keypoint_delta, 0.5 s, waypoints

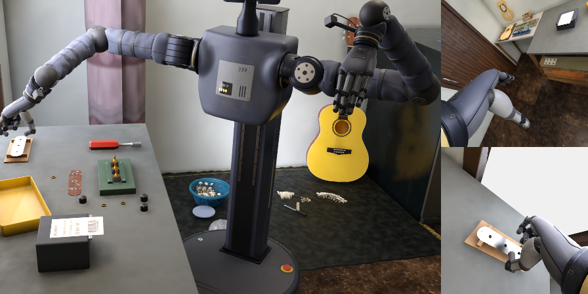R -614 693 1575, 0 100 0, -98 0 -22, 29, tips 16 16 107, 16 77 107, 6 43 74, -10 41 66, -22 39 60. L 325 394 1217, 0 100 0, 45 0 89, 96, tips 15 12 123, 21 -106 124, 4 -106 125, -13 -107 122, -28 -104 102. Camera 740, 2 40 92, 100 -6 0

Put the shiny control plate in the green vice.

R505506493496500499505500501t500501499i500500500m500500500r500500500l500500500 L500500500500500500500500500
